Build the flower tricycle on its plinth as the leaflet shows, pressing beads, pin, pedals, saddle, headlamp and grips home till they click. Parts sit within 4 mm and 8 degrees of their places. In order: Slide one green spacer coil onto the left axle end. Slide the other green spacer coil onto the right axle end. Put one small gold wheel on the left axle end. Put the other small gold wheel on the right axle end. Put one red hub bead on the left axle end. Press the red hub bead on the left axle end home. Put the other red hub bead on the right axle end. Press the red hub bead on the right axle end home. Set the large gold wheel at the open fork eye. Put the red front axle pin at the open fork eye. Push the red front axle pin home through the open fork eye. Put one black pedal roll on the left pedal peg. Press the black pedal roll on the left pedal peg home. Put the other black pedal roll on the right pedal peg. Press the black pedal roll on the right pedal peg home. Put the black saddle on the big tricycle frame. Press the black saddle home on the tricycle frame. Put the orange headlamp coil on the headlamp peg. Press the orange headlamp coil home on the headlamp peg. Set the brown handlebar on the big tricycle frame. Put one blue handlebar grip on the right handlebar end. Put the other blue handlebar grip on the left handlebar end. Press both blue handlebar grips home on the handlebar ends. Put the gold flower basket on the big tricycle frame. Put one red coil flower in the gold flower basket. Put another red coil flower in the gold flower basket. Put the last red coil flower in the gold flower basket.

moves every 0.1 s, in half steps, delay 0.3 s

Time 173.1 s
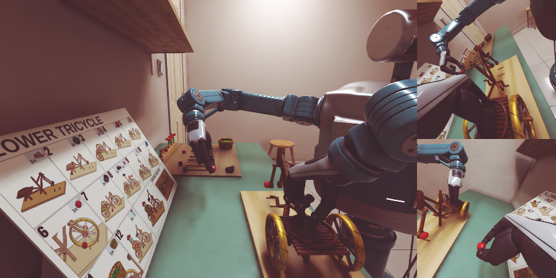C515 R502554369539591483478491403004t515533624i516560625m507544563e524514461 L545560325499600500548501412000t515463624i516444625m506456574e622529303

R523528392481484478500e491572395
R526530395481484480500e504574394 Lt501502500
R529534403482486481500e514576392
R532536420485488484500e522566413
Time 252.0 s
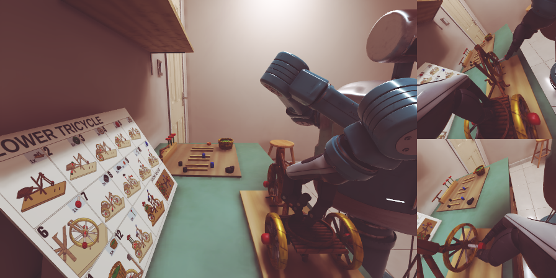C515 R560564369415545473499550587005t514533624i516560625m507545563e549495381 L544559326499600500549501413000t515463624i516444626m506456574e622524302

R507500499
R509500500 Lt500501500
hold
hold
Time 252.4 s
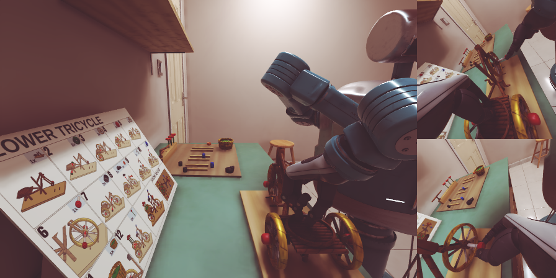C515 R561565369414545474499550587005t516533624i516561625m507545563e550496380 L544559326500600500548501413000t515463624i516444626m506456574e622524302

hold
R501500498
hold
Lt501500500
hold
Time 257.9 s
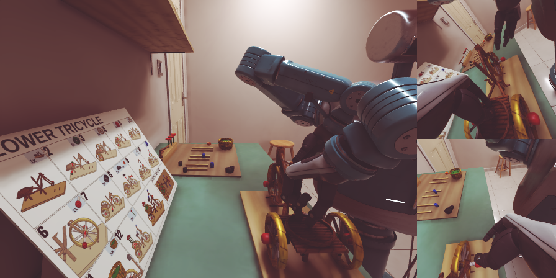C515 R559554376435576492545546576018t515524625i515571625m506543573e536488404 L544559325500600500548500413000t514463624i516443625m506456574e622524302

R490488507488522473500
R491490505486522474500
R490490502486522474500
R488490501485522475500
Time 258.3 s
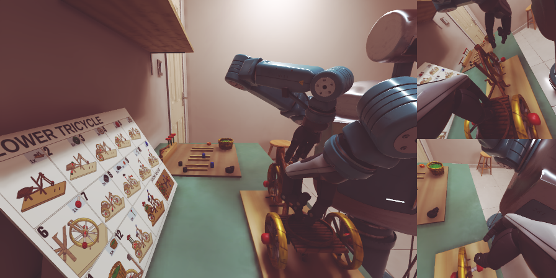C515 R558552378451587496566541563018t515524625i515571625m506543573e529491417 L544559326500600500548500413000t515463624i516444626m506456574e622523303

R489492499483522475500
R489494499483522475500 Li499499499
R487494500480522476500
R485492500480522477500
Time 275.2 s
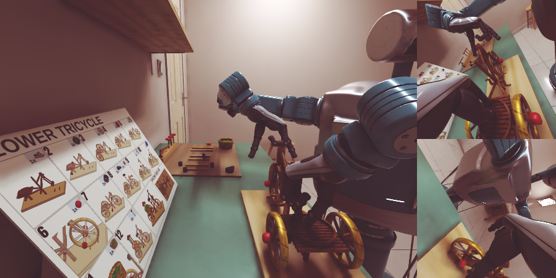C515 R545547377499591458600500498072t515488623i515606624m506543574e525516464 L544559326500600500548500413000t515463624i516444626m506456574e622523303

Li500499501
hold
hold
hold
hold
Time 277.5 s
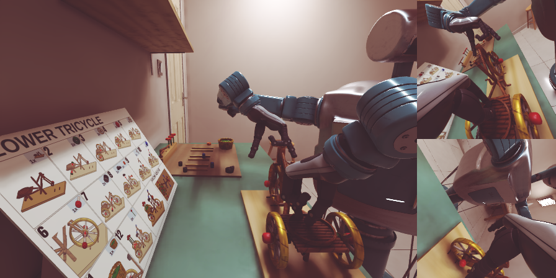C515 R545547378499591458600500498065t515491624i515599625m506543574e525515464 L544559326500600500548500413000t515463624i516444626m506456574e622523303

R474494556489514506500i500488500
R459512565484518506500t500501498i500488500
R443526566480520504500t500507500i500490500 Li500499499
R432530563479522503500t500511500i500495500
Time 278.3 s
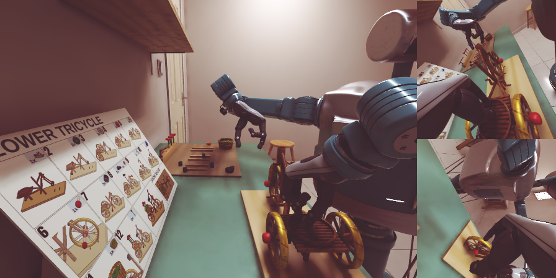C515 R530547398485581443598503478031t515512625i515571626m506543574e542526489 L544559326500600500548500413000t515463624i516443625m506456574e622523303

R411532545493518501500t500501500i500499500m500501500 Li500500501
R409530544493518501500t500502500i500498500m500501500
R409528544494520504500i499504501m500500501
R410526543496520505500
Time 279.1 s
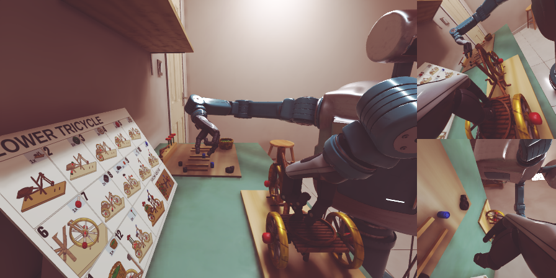C515 R494558417469573439589499455018t515523625i515569626m506544574e544528491 L544559326500600500548500413000t515463624i516444626m506456574e622523302

R475524511501506503500
R489516504
R497506501500502500500
Li500500501
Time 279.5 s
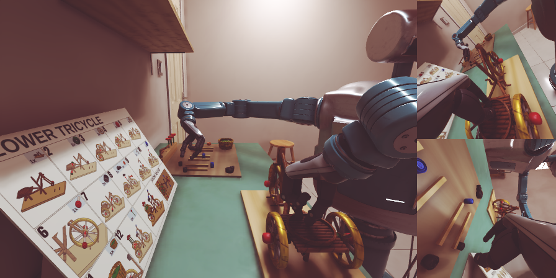C515 R480564424461571441584500445018t516524625i515569626m506544575e541527489 L544559326500600500548500413000t515463624i516444626m506456574e622523303

R500500500
hold
hold
hold
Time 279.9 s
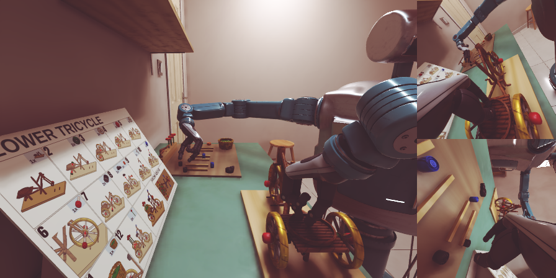C515 R478566424460571442583500444018t516524625i515570626m506544575e541527488 L544559326500600500548500413000t515463624i516444625m506456574e622523303

Li499499500
hold
R500502500
R500508500 L501504498
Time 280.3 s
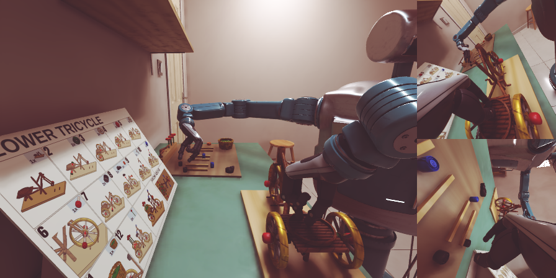C515 R478566424460571442583500444018t516524625i515570626m506544575e541527488 L544559326500600500548500413000t515463624i516444626m506456574e622523303

R500520500 L501508498
R498532499 L499514497
R497538501 L499520497
R499534502 L499526497i500498500
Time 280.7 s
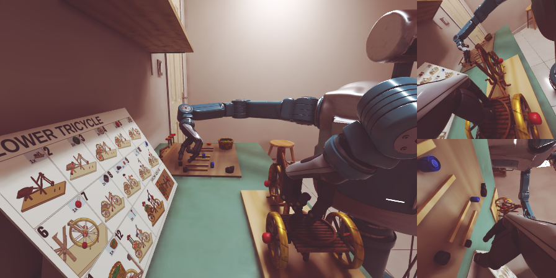C515 R478567424460571442583500444018t516524625i515570626m506544575e541527488 L544559326500600500548500413000t515463624i516444626m506456574e622523302

R498528499 L499528497
R498518499 L499530497t500499500i499498500
R496510498 L499532497
Lt500500501i499498501
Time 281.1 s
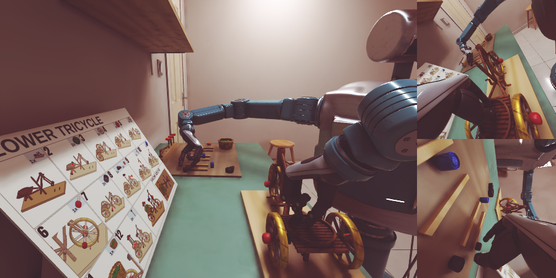C515 R478574425460571442583500444018t516524625i515570626m506544575e540527488 L544560326499600501548501413000t515463624i516444625m506456574e622524302

hold
R499502497
hold
hold
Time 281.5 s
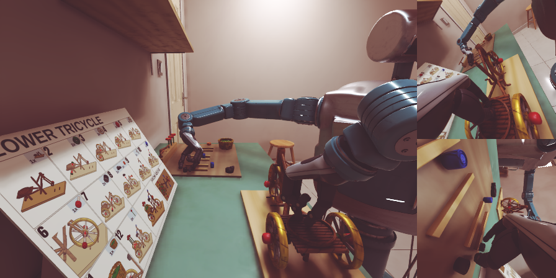C515 R478576424460571442583500444018t516524625i515570626m506544575e539527487 L544560326499600500548501413000t515462624i516444625m506456574e622524303

hold
Rt500504500i500496500
Rt500506500i500494500
Ri500494500
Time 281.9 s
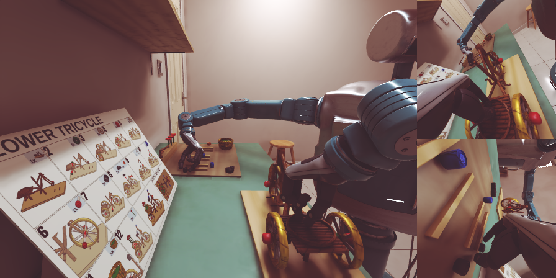C515 R479576424460571442583500444018t516524625i515570626m506544575e540527487 L544560326499600500548500413000t515462624i516444625m506456574e622524303

Rt499505500i500494500
Rt499505500i500494500 Lt500501500
Rt500505500i501494500
Rt501499500i501494500
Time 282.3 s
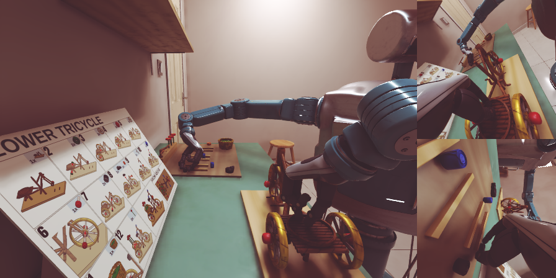C515 R478576424460571442583500444009t515529625i515563626m506544575e540527487 L544560326499600500548500413000t515462624i516444625m506456574e622524303

Rt501504499i501496499 Li499497501
Rt501510497i501492497m500500497
Rt501513496i501492496
Rt501508498i500495498m500500497
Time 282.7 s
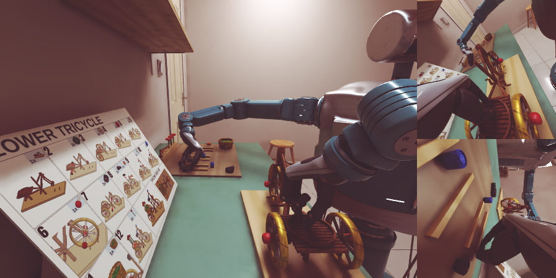C515 R478576424460571442583500444006t515530625i516559626m506544575e540527487 L544560326499600500548501413000t515463624i516444625m506456574e622524303

R496496498t501506498m500500497 Li499496501
R498488499501500498500m500500497 Lt500501501
R499474497i501494498m500500497
R502462492502502496500
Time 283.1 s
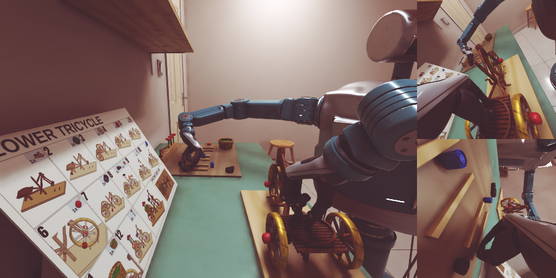C515 R478576424460571442583500444004t515532624i516559626m506544571e540527487 L544560326499600500548501413000t515463624i516445625m506456574e622524303

R506454481507506490500m500500497 Li499496501
R514452469511510485500
R521454455514514478500
R527458446516516474500
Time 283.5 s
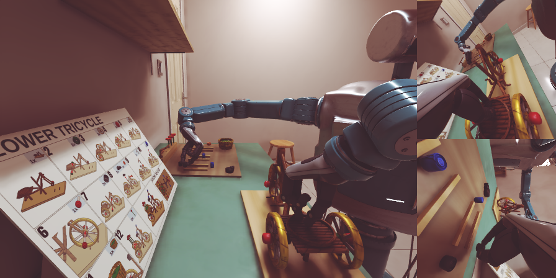C515 R479569424461572443582499443004t515532624i516559625m506544568e540527488 L544560326499600500548500413000t515462624i516444625m506456574e622524303

R528464443518518471500
R528468443518520471500
R527474440518520471500
R527478440518520471500 Lt500502500
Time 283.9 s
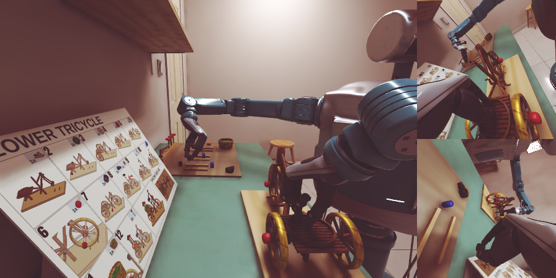C515 R486559413469585457574493433004t515532624i516559625m507544566e538525485 L544560326499600500548500413000t515462625i516444625m506456574e622524303

R527480440519518469500 Li499496501
R528482443519518469500e475480464 Lt500503500
R528486443516520470500e475478464
R528488443516520470500e475478462 Li499495502
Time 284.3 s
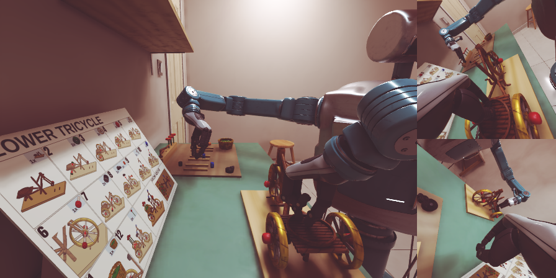C515 R492554402484595473561488422004t515532624i516559625m507544566e532522479 L544560326499600500548500413000t515463624i516444625m506456574e622524303

R527492442518518471500e477480459
R525494441518518471500 L500532496t500501501i499494502
R527496442518520471500 Li499493502
R528500443518520471500 Lt500500501i499492502
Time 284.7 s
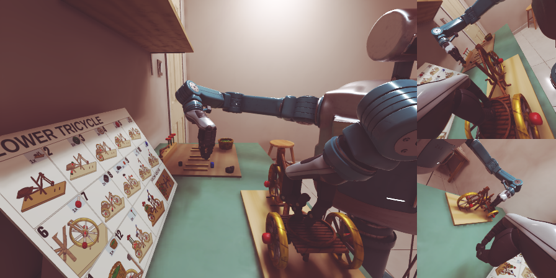C515 R499551392500599485548487414004t515532624i516559625m507544566e529519473 L543560326499600501548501413000t515464624i516445625m506456574e622524303

R527502442518520471500
R526504444518518471500 Li499492501
R526508444518518471500
R526510444518520471500e488488450
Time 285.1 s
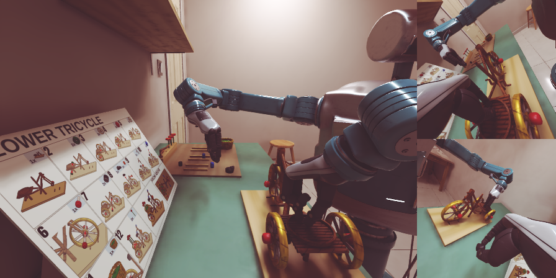C515 R506550380519598496533490406004t515532624i516559625m507544566e524515463 L544560326499600501548501413000t515463624i516445626m506456574e622524303

R526512444518520471500e491486452
R528514444517520473500
R528520444518518471500 Lt500503501
R528526444518518471500
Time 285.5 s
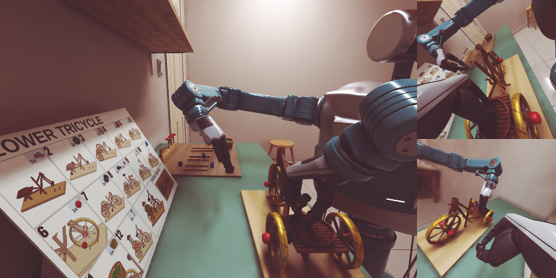C515 R513551369540592505518498402004t515532624i516559625m507544566e521513452 L544560326499600500548501413000t515462624i516443625m506456574e622524303

R528530444517518473500
R531534451516518474500e495522463 Lt500504501
R534536460514514480500e496524474
R535534472509510484500 Li498494502
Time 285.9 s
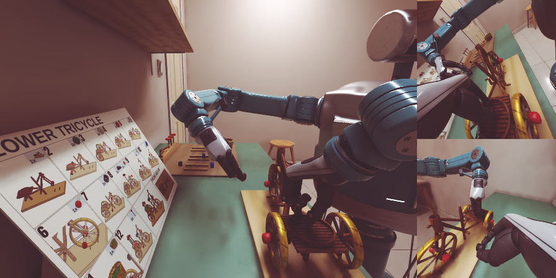C515 R520554358559580510505508400004t515532624i516559625m507544566e519513441 L544560326499600500548501413000t515462624i516443625m506456574e622524303

R530526483504506491500
R519518491502504496500
R508510497 Lt500504501
hold
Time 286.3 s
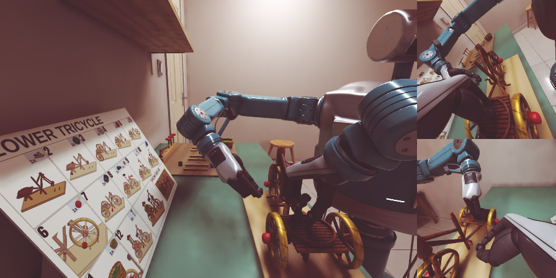C515 R528561350570570511498517401004t515532624i516559625m507544566e519517435 L544560326499600500548501413000t515462624i516444625m506456574e622524303

hold
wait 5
Li498492501
R495504498
R495506496
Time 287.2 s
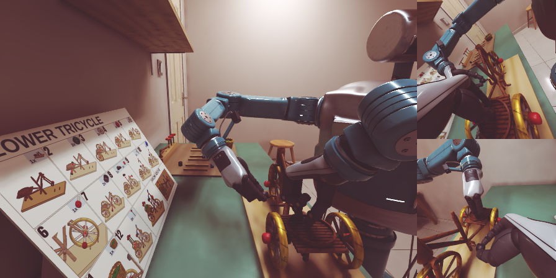C515 R530562350571570510497517402004t515532624i516559625m507544566e519518436 L544560326499600501548501413000t515462624i516444626m506456574e622524303

hold
Lt500505501
hold
hold
Lt500505501
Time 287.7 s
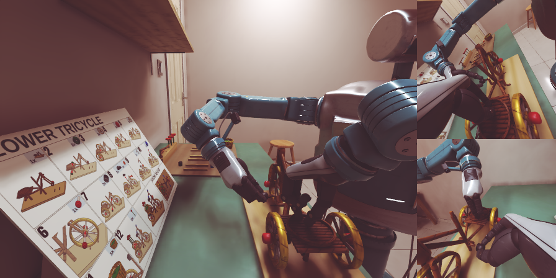C515 R530562349571570510497517402004t515532624i516559625m507544566e518518435 L544560326499600500548501413000t515462624i516443625m506456574e622524303

Re502482496
Re503468493 Li498493502
Re504466491
Re505468489
Re506466487
hold
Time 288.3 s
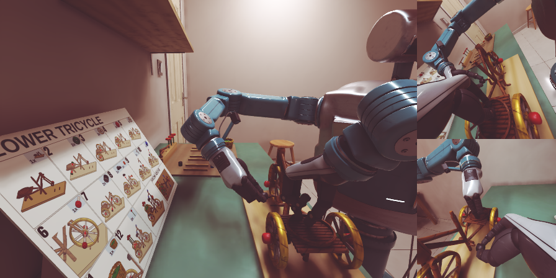C515 R530562349571570510497517402004t515532624i516559625m507544566e519513434 L544560326499600500548501413000t515463624i516444625m506456574e622524303

Re503484493
hold
Li498492503
hold
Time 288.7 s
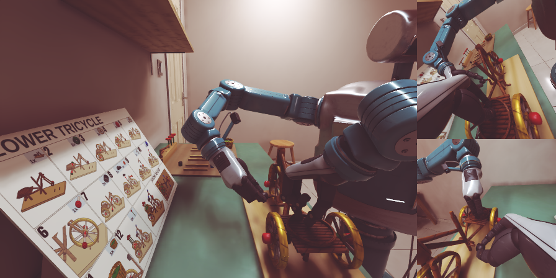C515 R530562349571570510497517402004t515532624i516559625m507544566e520508432 L544560326499600501548501413000t515463624i516444625m506456574e622524302

Li498491503
Li498489502
R499502497502500501500 Li498488501
R501500498501500503500e498504504 Lt500503502i498487501
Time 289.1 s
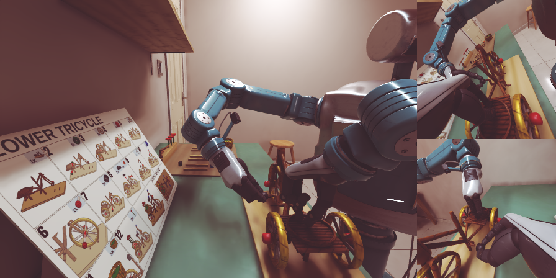C515 R530562349571570510497517402004t515532624i516559625m507544566e520507432 L543560326499600501548501413000t515464624i516446626m506456574e622524303

R503500497500500504500e499504511 Li498486501
R505500498e499504511 Li498485501
R505500498e499506511 Li498485500
R505502498e499508511 Lt499506501i498486498
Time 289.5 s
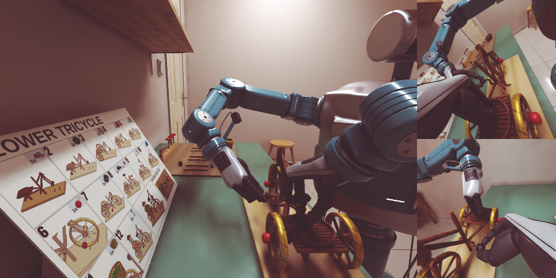C515 R530562349570571511497518402004t515532624i516559625m507544566e520507432 L544560326499600501548501413000t515462624i516446626m506456574e622524302

R503504497500500500500e499506506 Li498485498
R503502497e499506506 Lt499506501
Lt499508502
Li498492502
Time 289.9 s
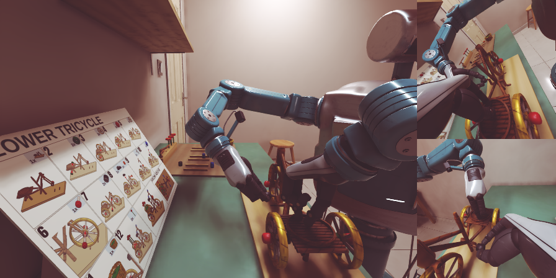C515 R532562349569572510496517402004t515532624i516559625m507544566e520509434 L544560325499600500549500413000t515461624i516440624m506456574e622524303

Lt499510502i498493503
Li498494504
Lt499511503
Li499494503
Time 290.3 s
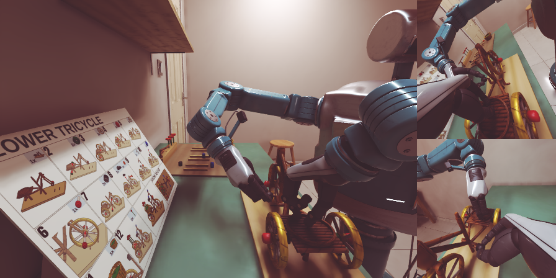C515 R533562349569572510496517402004t515532624i516559625m507544566e520510435 L544560325500600500549500413000t515460624i516439623m506456574e622524302

R501502498 Li498493503
R503502497e498510504
R505502498e498512505 Lt498509502i498493502
R503504499e498508504
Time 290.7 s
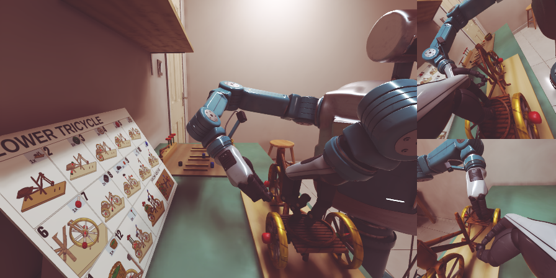C515 R533562349569572510496517402004t515532624i516559625m507544566e520510435 L544560326499600500549500413000t516462624i516442625m506457574e622524303

Re499504502
hold
hold
Lt498509501
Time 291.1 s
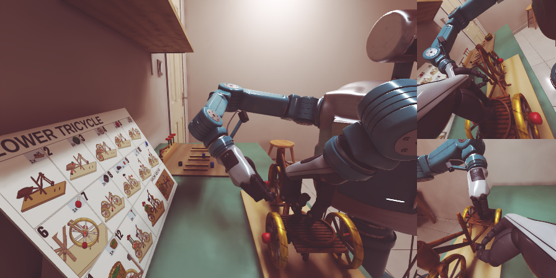C515 R534562349569572510496517402004t515532624i516559625m507544566e519511436 L543560326499600500549501413000t516463625i516443626m506457574e622524303

Rt501504499i501495499m500500499
Rt500502500i500498500
Rt500499500i500501500m500500501 Lt498508501
Rt500499500m500500501 Lt497507502i498491502
Rt500498500i500502500
